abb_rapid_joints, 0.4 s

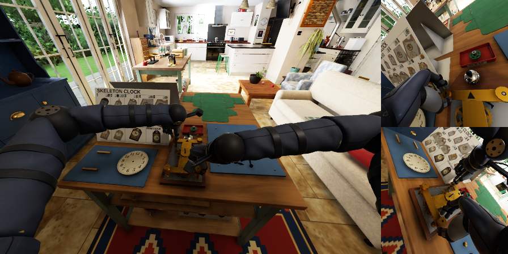R joints 104 31 -104 126 60 -62 72, 437 -6 89, 0 -1 -100, 83 56 -1, 27, tips 15 26 124, 24 69 125, 5 68 126, -10 43 58, -22 41 52. L joints 99 26 -102 94 60 -86 98, 612 114 86, 0 0 -100, -89 -46 0, 16, tips 16 -32 124, 24 -62 125, 6 -63 125, -10 -40 62, -21 -39 56. Torso joints 576. Base. Camera 137 5 509, 80 5 -60, 6 -100 0
T_ROB_R: MoveAbsJ [104.1,31.0,-104.1,126.2,60.3,-62.2,71.7], vmax, fine, tool0;
T_ROB_R: g_MoveTo 27.3;
T_ROB_R: Set_thumb [14.5,26.0,124.4];
T_ROB_R: Set_index [24.3,68.6,125.4];
T_ROB_R: Set_middle [5.4,68.1,125.7];
T_ROB_R: Set_ring [-9.8,42.5,58.1];
T_ROB_R: Set_little [-22.1,41.2,52.4];
T_ROB_L: MoveAbsJ [98.6,26.1,-101.8,93.9,60.3,-85.6,97.7], vmax, fine, tool0;
T_ROB_L: g_MoveTo 15.9;
T_ROB_L: Set_thumb [16.4,-31.9,123.7];
T_ROB_L: Set_index [24.2,-62.5,125.1];
T_ROB_L: Set_middle [5.6,-63.0,124.5];
T_ROB_L: Set_ring [-9.7,-40.3,62.0];
T_ROB_L: Set_little [-20.9,-39.3,56.2];
Set_torso [575.5];
Set_base [0.0,0.0,0.0];

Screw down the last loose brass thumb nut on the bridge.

T_ROB_R: MoveAbsJ [104.6,35.9,-107.0,117.8,88.2,-41.2,14.0], vmax, fine, tool0;
T_ROB_R: g_MoveTo 28.5;
T_ROB_R: Set_thumb [14.6,25.1,124.4];
T_ROB_R: Set_index [23.6,68.9,125.3];
T_ROB_R: Set_middle [6.4,68.6,125.7];
T_ROB_R: Set_ring [-9.8,40.3,65.8];
T_ROB_R: Set_little [-21.1,38.6,57.9];
T_ROB_L: MoveAbsJ [97.7,36.5,-100.8,98.4,63.2,-62.1,61.7], vmax, fine, tool0;
T_ROB_L: g_MoveTo 0.9;
T_ROB_L: Set_thumb [16.9,-47.2,119.1];
T_ROB_L: Set_index [22.2,-53.5,122.1];
T_ROB_L: Set_middle [5.7,-54.9,121.6];
T_ROB_L: Set_ring [-9.7,-40.3,58.0];
T_ROB_L: Set_little [-20.8,-39.8,53.2];
Set_torso [577.2];
